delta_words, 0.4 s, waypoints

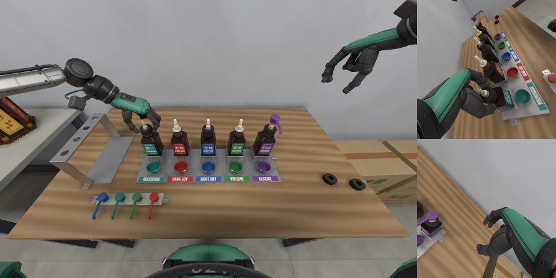R 372 184 391, 0 100 0, -21 0 98, 52, tips 15 13 124, 24 80 126, 6 80 126, -10 40 66, -21 39 59. L -226 342 364, -1 100 -2, -97 -2 -23, 45, tips 15 -17 124, 23 -77 125, 6 -77 126, -10 -40 66, -21 -39 59. Base. Head 0 41. Camera 518, 0 73 68, 100 0 0

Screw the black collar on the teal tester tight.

R left 1 near 1 tipaway 0 close 1t500500500m500500500r500500500l500500500 L right 2 tipaway 1 ccw 41 open 1t500501500m500500500r500500499l500500500 B500500500
